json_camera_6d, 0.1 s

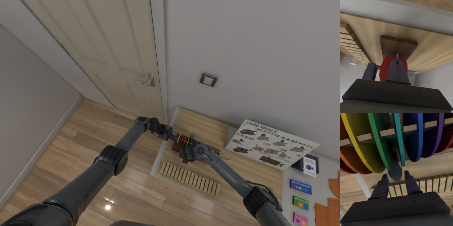R 103 298 898, 0 39 92, 93 35 -14, 44. L 28 179 934, 59 52 62, 37 -85 37, 4. Base. Camera 1041, 0 -39 -92
{"right": {"position": [0.103, 0.298, 0.898], "rotation": [0.376, -0.854, 0.361, 0.927, 0.348, -0.142], "gripper": 0.044}, "left": {"position": [0.028, 0.179, 0.934], "rotation": [-0.717, -0.012, 0.697, 0.369, -0.854, 0.366], "gripper": 0.004}, "base": [0.000, 0.000, 0.000]}

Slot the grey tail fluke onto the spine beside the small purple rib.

{"right": {"position": [0.105, 0.293, 0.886], "rotation": [0.400, -0.844, 0.357, 0.916, 0.370, -0.152], "gripper": 0.044}, "left": {"position": [0.029, 0.180, 0.934], "rotation": [-0.717, -0.013, 0.697, 0.374, -0.851, 0.369], "gripper": 0.000}, "base": [0.000, 0.000, 0.000]}
